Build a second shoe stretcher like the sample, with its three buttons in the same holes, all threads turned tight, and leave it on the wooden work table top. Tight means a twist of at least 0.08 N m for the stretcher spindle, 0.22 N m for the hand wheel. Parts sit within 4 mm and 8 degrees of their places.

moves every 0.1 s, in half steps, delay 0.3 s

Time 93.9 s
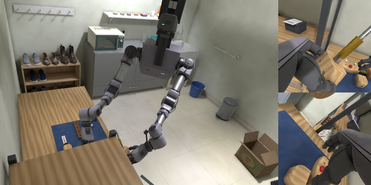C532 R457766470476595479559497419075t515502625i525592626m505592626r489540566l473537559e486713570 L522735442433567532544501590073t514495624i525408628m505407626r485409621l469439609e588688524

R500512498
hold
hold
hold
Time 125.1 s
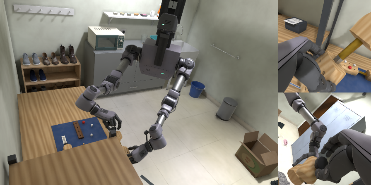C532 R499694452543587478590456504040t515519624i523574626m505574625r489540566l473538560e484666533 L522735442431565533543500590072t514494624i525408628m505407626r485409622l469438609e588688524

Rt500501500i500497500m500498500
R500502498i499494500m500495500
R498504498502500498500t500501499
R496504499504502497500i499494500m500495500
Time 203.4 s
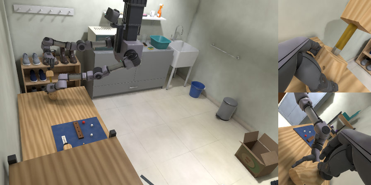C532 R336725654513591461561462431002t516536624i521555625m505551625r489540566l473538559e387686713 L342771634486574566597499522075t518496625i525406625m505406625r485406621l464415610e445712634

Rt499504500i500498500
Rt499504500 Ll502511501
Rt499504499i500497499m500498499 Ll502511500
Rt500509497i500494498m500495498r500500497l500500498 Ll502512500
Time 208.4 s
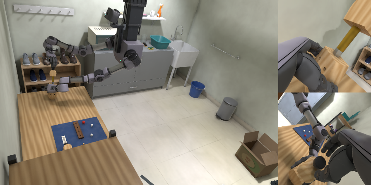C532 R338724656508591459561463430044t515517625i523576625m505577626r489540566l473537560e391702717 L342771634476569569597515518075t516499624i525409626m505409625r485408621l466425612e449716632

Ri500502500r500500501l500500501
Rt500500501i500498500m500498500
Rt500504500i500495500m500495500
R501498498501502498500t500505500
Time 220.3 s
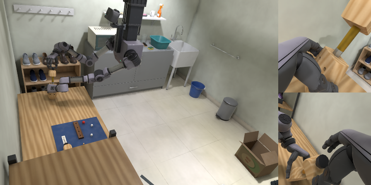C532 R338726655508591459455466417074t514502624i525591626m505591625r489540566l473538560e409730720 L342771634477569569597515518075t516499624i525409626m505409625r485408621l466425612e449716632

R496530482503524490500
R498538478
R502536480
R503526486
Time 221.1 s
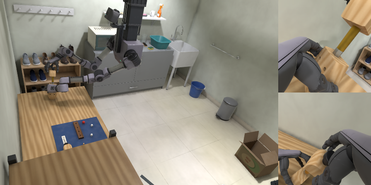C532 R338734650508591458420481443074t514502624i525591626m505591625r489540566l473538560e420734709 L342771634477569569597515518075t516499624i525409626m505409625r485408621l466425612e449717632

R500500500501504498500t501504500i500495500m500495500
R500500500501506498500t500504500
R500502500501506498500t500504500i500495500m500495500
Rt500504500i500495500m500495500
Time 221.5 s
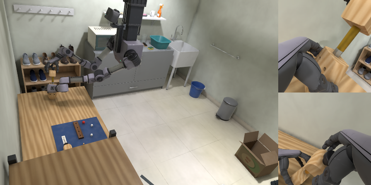C532 R338734650508591459419481444070t515504624i524589625m505589625r489540566l473538560e420734709 L342771634477569569597515518075t516499624i525409626m505409625r485408621l466425612e449717632

R501500498500498500500t500504500i500495500m500495500
Rt500504500i500495500m500495500
R500500500499498502500t500504500i500495500m500495500
R500500500499498502500t500504500i500495500m500495500
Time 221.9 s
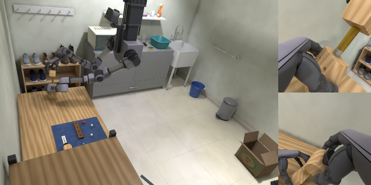C532 R338734650508591459418482445059t515508624i524583625m505583625r489540566l473538560e420734708 L342771634477569569597515518075t516499624i525409626m505409625r485408621l466425612e449717632

R502500501500492504500t500504500i500500499m500495500
R503500499498464515500t500504500i500501500m500495500
R504500497494436527500t500499500m500498500
R503498499493424533500t500504500i500496500m500498499l500500499
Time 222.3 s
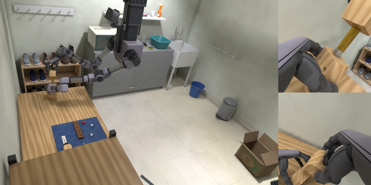C532 R338734650507591459421480443051t515512625i523580625m505577625r489540566l473538560e420734709 L342771634476569569597515518075t516499624i525409626m505409625r485408621l466425612e449717632

R504498500492422535500t500509499i499494499m500496498r500501498l500500497
R505498498491422536500t501514498i499493499m500494498r500500497
R504500500492422535500
R503500502492422535500t501513499i499493500m500492499r500500497l500500498
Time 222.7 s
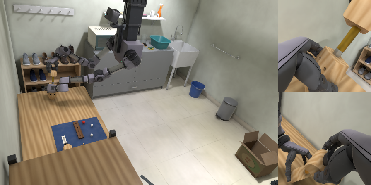C532 R339734650508591459467464413049t515513625i523579625m505576625r489540565l473538559e410730718 L342771634476569568597515518075t516499624i525409626m505409625r485408621l466425612e449717632

R503498502493426533500r500500497l500500498
R503498499496452520500l500500498
Rt501513498m500493498r500500497l500500498
R502500501
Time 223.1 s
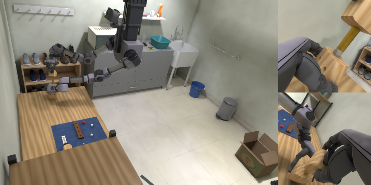C532 R340734650507591459530459414048t515514624i523579625m505576625r489540561l473538556e399717718 L342771634476569568597515518075t516499624i525409626m505409625r485408621l466425612e449717632

Rt501514498r500501497l500501498
R500500500499496502500
R500500500499478511500
R502500501497464517500r500501499l500501498
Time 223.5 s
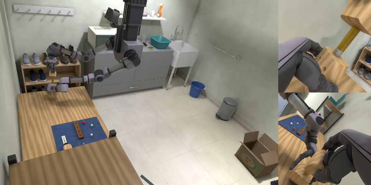C532 R340734650508591459537459417048t515514624i523579626m505575625r489540558l473538553e397715718 L342771634477569569597515518075t516499624i525409626m505409625r485408621l466425612e449717632

R502498501498474512500
hold
Rr500501499l500501499
hold
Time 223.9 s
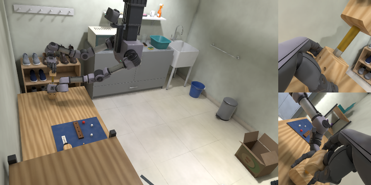C532 R340734650507591458555462426048t515514624i523579626m505575625r488542557l472539551e394708715 L342771634477569569597515518075t516499624i525409626m505409625r485408621l466425612e449717632

Rt501510499i500495499m500495499
Rt500503500i500498500m500498500
Rt500499500i500501500m500501500r500499501l500499501
hold
Rt500499500i500501500m500501500
Ri500501500m500501500
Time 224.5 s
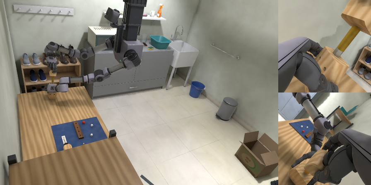C532 R340734650507591459555462426050t515513624i523579626m505576626r488542556l472540551e394707715 L342771634477569569597515518075t516499625i525409626m505409625r485408621l466425612e449717632

Rt500497500i500503500m500503500
Rt500494500i501506500m500508500r500499503l500499502
Rt500492500i501509500m500511500r500499505l500499504
Rt500493500m500510500r500499505l500499505
Rt500496500r500499506l500499505
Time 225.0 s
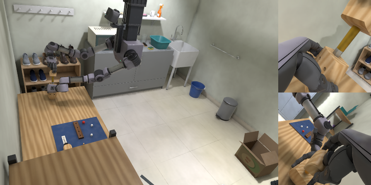C532 R340734650507591459555462426055t515511624i524582626m505579626r488542557l472539551e394708715 L342771634477569569597515518075t516499624i525409626m505409625r485408621l466425612e449717632

Rl500499504
Rr500500503
hold
Rr500500501l500500501
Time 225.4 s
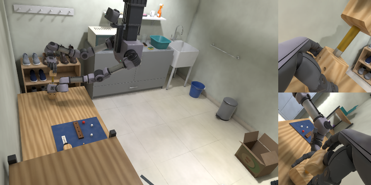C532 R340734650507591459555462426072t515503624i524590626m505590626r489540564l473538557e394708715 L342771634477569569597515518075t516499624i525409626m505409625r485408621l466425612e449717632

hold
R499496502
R498482508
R496466516
R493464521500498500500
R490470522499498497500
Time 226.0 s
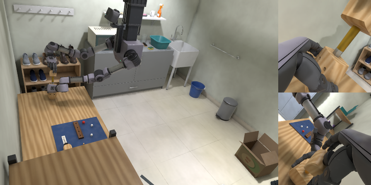C532 R340733650507591459555462426072t514503624i524590626m505590626r489540566l473537559e394707715 L342771634477569569597515518075t516499624i525409626m505409625r485408621l466425612e449717632

R492484514
R498496503
hold
hold
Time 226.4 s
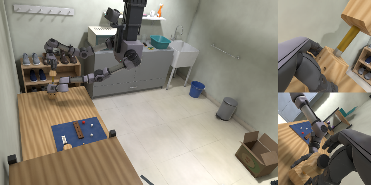C532 R338726655508591459556461426072t514503624i524590626m505590626r489540566l473537559e392705718 L342771634477569569597515518075t516499624i525409626m505409625r485408621l466425612e449717632

R500500500500502500500t501501500i500499500m500498500
R503498499t501505500i500496500m500495500
R503498499500502500500
R503498499500504500500t500505500i500496500m500495500
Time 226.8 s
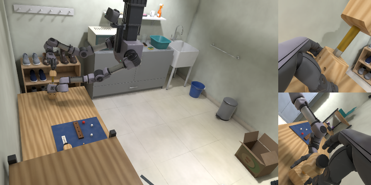C532 R338726655509591459555461426072t515503624i524590626m505590626r489540566l473537559e392705718 L342771634477569569597515518075t516499624i525409626m505409625r485408621l466425612e449717632

Rt500504500i500496500m500495500
R500500500500502500500t500504500i500496500m500495500
R500500500501502498500t500504500i500496500m500495500
R500502500501502498500t500504500i500495500m500495500
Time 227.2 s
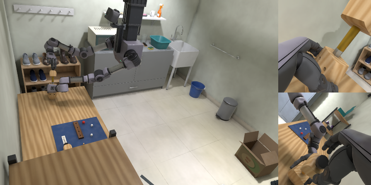C532 R339726655507591458554461425062t515508624i524585626m505585626r489540566l473537559e393707718 L342771634477569569597515518075t516499624i525409626m505409625r485408621l466425612e449717632

R500502500498502499500t500504500i500495500m500494500
R500500500498504499500t500504500i500495500m500494500
Rt500504500i500495500m500494500
R501500498501502498500t499504500i499494500m500494500
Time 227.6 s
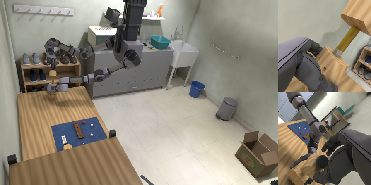C532 R338726655508591459552461424051t515512624i523580626m505578626r489540566l473537559e393707719 L342771634477569569597515518075t516499624i525409626m505409625r485408621l466425612e449717632

R501500498501502498500t499504500i499494500m500494500
Rt500504500i499494500m500494500
R500500500500502500500t500505500i499494500m500494500
R500500500501504498500t500505500i499494500m500494500
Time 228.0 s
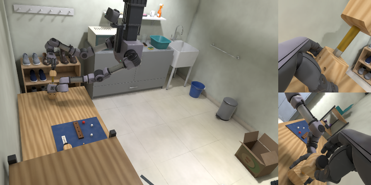C532 R339726655508591458550460423040t515517624i523573626m505571626r489540566l473537559e393708719 L342771634477569569597515518075t516499624i525409626m505409625r485408621l466425612e449717632

Rt500505500i499494500m500494500
R500500500500508496500t500500499i499494500m500499499
R500500500503542481500t501508499i500496499m500496498
R500502500508578465500t502521495i499491497m500490496r500501498l500500498
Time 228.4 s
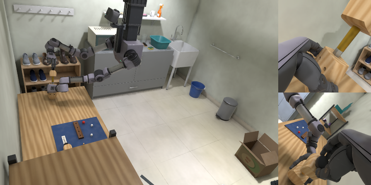C532 R339726655508591459548460422029t515521625i522566626m505565626r489540566l473537559e393709719 L342771634477569569597515518075t516499624i525409626m505409625r485408621l466425612e449717632

R502502501507592458500t504532490i499487494m500485493r500500497
R501500498504588459500t504535487i499483493m500483492l500500497
R501500498503568470500t504534488r500500497
R501500498502544480500r500500497l500500498
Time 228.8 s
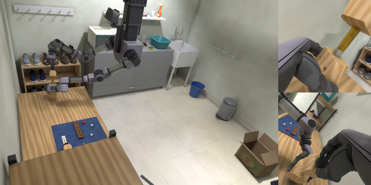C532 R338726655507591459507459409026t514523624i522564626m505564626r489540565l473537559e402724723 L342771634477569569597515518075t516499624i525409626m505409625r485408621l466425612e449716632

R498500499504534484500l500500498
R498500499503532486500r500500497l500500498
R501500498503532486500
R500500500503536483500t505533488r500501497l500501498
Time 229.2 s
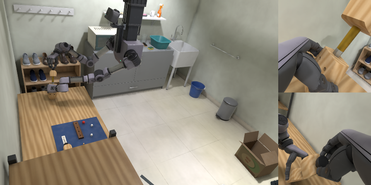C532 R338726655508590458457465417025t514524624i522564625m505564626r489540561l473537556e409731720 L342771634477569569597515518075t516499624i525409626m505409625r485408621l466425612e449717632

R500500500506558473500
R500500500508576465500
R502500497505566471500r500501499l500501498
R501500498503546481500
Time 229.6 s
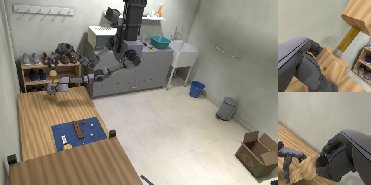C532 R338726655508591458431475432025t514524624i522564625m505564625r488541558l473538553e415733713 L342771634477569569597515518075t516499624i525409626m505409625r485408621l466425612e449717632

R500500500504534484500
R500500500503530486500t504530490i499485495m500484493r500501499l500501499
R500500500503530486500t503523493i499488496m500487495
R501500498504536484500r500501499
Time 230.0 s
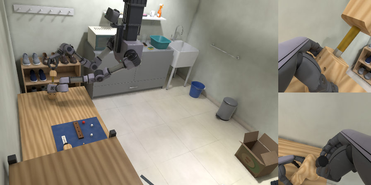C532 R338726655507590458406493468025t514524624i522564625m505564625r488542557l473539551e420731703 L342771634477569569597515518075t516499624i525409626m505409625r485408621l466425612e449717632

R501500498506558473500l500501500
R501502498507582463500t504525492i499487496m500486494
R501502498508594456500t504529491i499485495m500485493
R500500500509596455500t504532489i499484494m500483492
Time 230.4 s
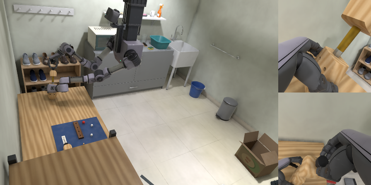C532 R338726655508591458400506495025t514524624i522565625m505564626r488543556l472540551e422727697 L342771634476569569597515518075t516499624i525409626m505409625r485408621l466425612e449717632

R500500500508594456500t504533488i499483494
R500500500509588459500
R502500501507554474500
R502500501502520492500
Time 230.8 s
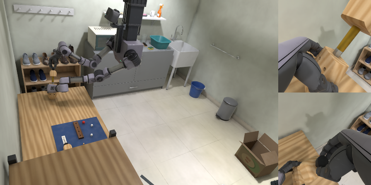C532 R338726655508590458427534559025t515524624i522564625m505564625r488543556l472541551e416713689 L342771634476569569597515518075t516499624i525409626m505409625r485408621l466425612e449717632

Rt504530490i499484495m500484493
Rt503523493i499488496m500487495
Rt502518495i499491497m500490496
R500500500500498500500t501506499i500497499m500497499
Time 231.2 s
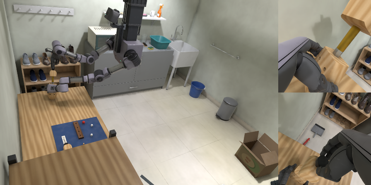C532 R338726655507591458457541581025t515524624i522564625m505564625r488543556l472541551e412706688 L342771634476569569597515518075t516499624i525409626m505409625r485408621l466425612e449717632

Rt499500500i500500499m500500499
R500500500500498500500t499500500i500501500m500501500
R501500498500490504500t500500499
R501502498497460519500t500500499i500501500m500501500
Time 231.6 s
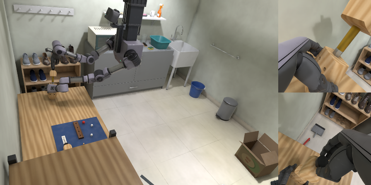C532 R338726655507591458456541580028t515522624i522566625m505564626r488543556l472541551e412706688 L342771634476569569597515518075t516499624i525409626m505409625r485408621l466425612e449717632

R501502498493430533500t500498500i500502500m500503500
R500502500492416539500t500494501i501507500m500509500r500499503l500499502
R500500500494412540500i501508500m500510500r500498506l501498505
R499498502493412542500t500498500i500505500m500506499r500498507l501497505
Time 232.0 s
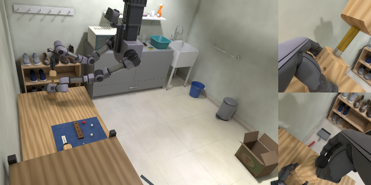C532 R338726655508590458430535562031t515521624i522568625m505567626r488543555l472541551e417714689 L342771634476569569597515518075t516499624i525409626m505409625r485408621l466425612e449717632

R500500500491412541500t500502500r500498506l500498506
R501500498492412539500m500499500r500499505
R500500500494414540500l500500503
R500500500491414541500
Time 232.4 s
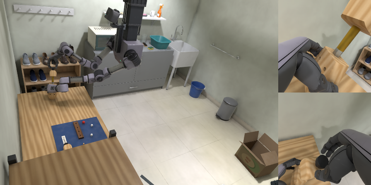C532 R338726655508591458400509501042t515517624i523575625m505575625r489541563l473538556e422727697 L342771634477569569597515518075t516499624i525409626m505409625r485408621l466425612e449717632

R502500501492412539500
R502502501492412539500
R500500500492410539500
R500500500491412536500
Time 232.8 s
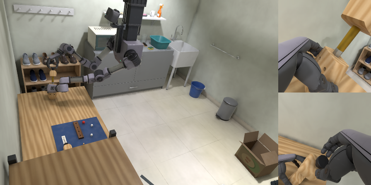C532 R338726655507591459423479440040t515519625i523575625m505574625r489540566l473538559e416733712 L342771634476569569597515518075t516499624i525409626m505409625r485408621l466425612e449717632

R500500500490412538500
R499500502492412539500
R499500502493414537500
R500498500492412539500
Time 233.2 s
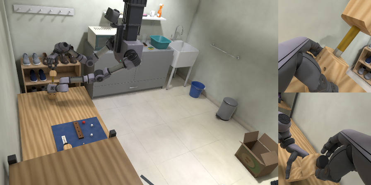C532 R339726654507591459487460409040t515519625i523575625m505574625r489540566l473538559e404726723 L342771634476569569597515518075t516499624i525409626m505409625r485408621l466425612e449717632

R500498500493416537500
R502498501496448523500
hold
hold
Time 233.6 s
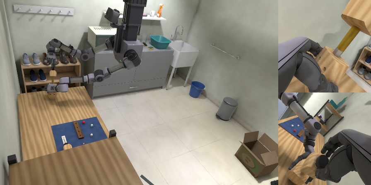C532 R338726655507590458555461426040t515519625i523575625m505574625r489540566l473538559e392706718 L342771634476569569597515518075t516499624i525409626m505409625r485408621l466425612e449717632

R500500500500500500500
hold
hold
R500502500501502498500t500502500i500498500m500498500
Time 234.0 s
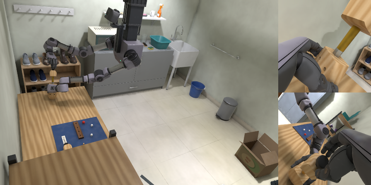C532 R339726655507590458562463431040t515519625i523575625m505574625r489540566l473538559e391703717 L342771634476569569597515518075t516499624i525409626m505409625r485408621l466425612e449717632

Rt500505500i500495500m500495500
R500502500501502498500t500505500m500495500
Rt500505500i500495500m500495500
R501500498501502498500t500505500i500495500m500495500
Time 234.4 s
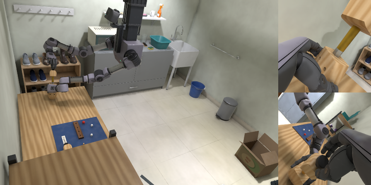C532 R339726655508591458561463430037t515521625i523573625m505572626r489540566l473538559e391703717 L342771634477569569597515518075t516499624i525409626m505409625r485408621l466425612e449717632

R499500497502510497500t500500499i500495500m500494500
R498500499503542481500t500501500i500499500m500499500
R500502500507576467500t501514496i500495498m500494497r500500499l500500499
R502502501507592458500t503528491i499489496m500490495r500500497l500500497
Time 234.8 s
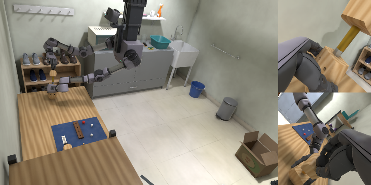C532 R338726655508591459558462427029t515523625i522567626m505567626r489540566l473538559e392704717 L342771634477569569597515518075t516499625i525409626m505409625r485408621l466425612e449717632

R503500499506598456500t505536486i499483494m500485493
R501500498506598456500t505533488r500500497
R501500498506600456500r500500497l500500498
R498500499508600456500l500500498
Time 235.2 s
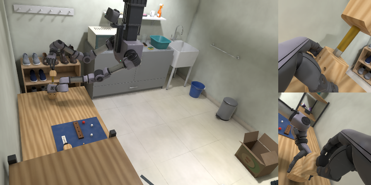C532 R338726655508591460490460409025t514526624i522568625m505566625r489540563l473538557e403725723 L342771634477569569597515518075t516499624i525409626m505409625r485408621l466425612e449716632

R498500499509600455500r500500497l500500498
R498500499509602455500r500501497l500501498
R500500500511600456500
R501500498511598456500r500501498l500501498
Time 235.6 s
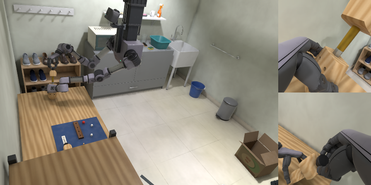C532 R338726655509591458420481443025t514527624i522567625m505566625r489540560l473538555e416732712 L342771634477569569597515518075t516499625i525409626m505409625r485408621l466425612e449716632

R501498498511598456500
R501500498511598456500i499482495r500501498l500501498
R501500498511600456500
R500500500511598456500
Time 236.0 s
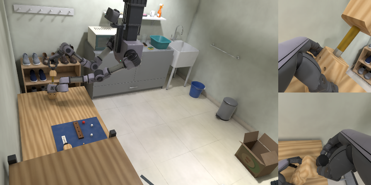C532 R338726655508590458402515513025t514527624i522567625m505566625r488541557l473539552e422725695 L342771634477569569597515518075t516499624i525409626m505409625r485408621l466425612e449716632

R500500500511594456500
R502500501509560471500
R502498501504524489500
hold
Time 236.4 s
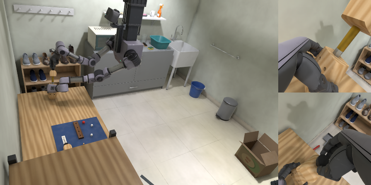C532 R338726655508590458446539574025t514527624i522567625m505566625r488542556l472539551e414709689 L342771634477569569597515518075t516499625i525409626m505409625r485408621l466425612e449716632

hold
Rt505526491i499485495m500488495r500501500l500501500
R500500500499498502500t502510498i500494499m500495499
R500500500501496503500t500499500i500501500m500501500r500499500l500499500
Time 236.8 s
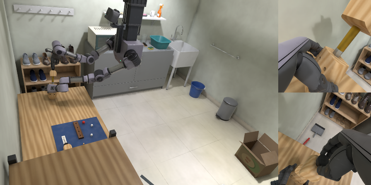C532 R338726655508591458456540580025t514527624i522567626m505566625r488542556l472540551e412706688 L342771634477569569597515518075t516499624i525409626m505409625r485408621l466425612e449717632

R500500500500490504500r500499500l500499500
R499500497497460517500t499500500i500501500
R501500498494430531500t499500500m500501500
R502502501493416537500t500498500i500502500m500503500
R500502500491412541500t500495500i501505500m500507500r500499502l500500502
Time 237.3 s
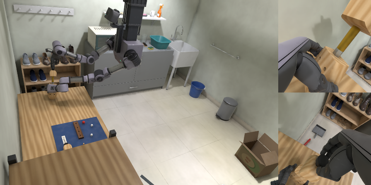C532 R338726655508591458448539576029t515524624i522569626m505568625r488542556l472539551e414710689 L342771634477569569597515518075t516499625i525409626m505409625r485408621l466425612e449717632

R500500500493412542500t501494500i501505500r500499505l500499505
R500500500494414540500t501497500m500504500r500500507l501498505
R500500500492412539500m500501500r500499506l500499505
R500500500491412541500r500499505l500500504
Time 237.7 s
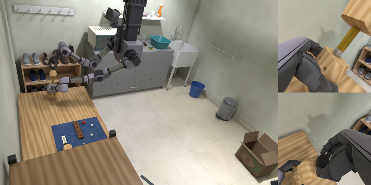C532 R338726655508591459405520526036t514521624i523572626m505573625r488541557l472539552e422724694 L342771634477569569597515518075t516499624i525409626m505409625r485408621l466425612e449717632

R502500501492412539500
R503500499492412539500r500500502
R500500500490412538500
R500500500490410538500
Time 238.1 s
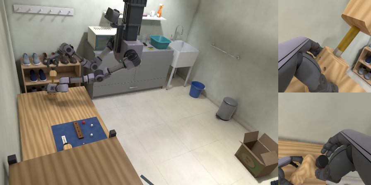C532 R338726655507591459409489460041t515519624i523575626m505575625r489540565l473538559e418732708 L342771634477569569597515518075t516499625i525409626m505409625r485408621l466425612e449717632

R499500502492410539500
R500500500493412537500
R500500500491412536500
R499500502491412536500
